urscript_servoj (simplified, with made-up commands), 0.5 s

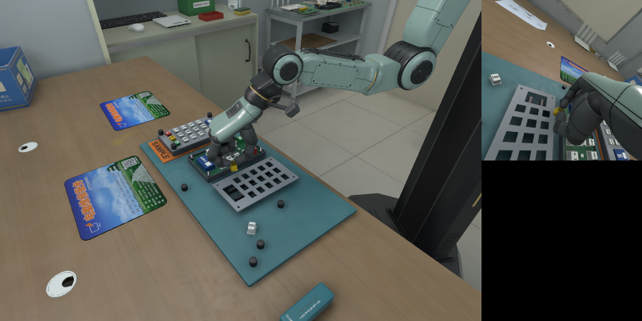R joints -12 10 94 -1 -67 2, 637 137 60, 1 0 -100, 98 18 1, 1, tips 22 41 128, 24 68 131, 8 53 78, -14 49 70. Torso joints 670. Base. Camera 656 705 522, -6 -78 -62, -100 9 -2
servoj([-0.2140, 0.1766, 1.6466, -0.0209, -1.1722, 0.0368])
rq_move(253)
set_thumb([0.022, 0.041, 0.128])
set_index([0.024, 0.068, 0.131])
set_middle([0.008, 0.053, 0.078])
set_ring([-0.014, 0.049, 0.070])
set_torso([0.670])
set_base([0.000, 0.000, 0.0000])

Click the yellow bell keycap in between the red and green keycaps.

servoj([0.1224, 0.0938, 1.7416, 0.3426, -1.2865, -0.5726])
rq_move(255)
set_thumb([0.023, 0.046, 0.126])
set_index([0.026, 0.065, 0.129])
set_middle([0.008, 0.054, 0.077])
set_ring([-0.013, 0.050, 0.068])
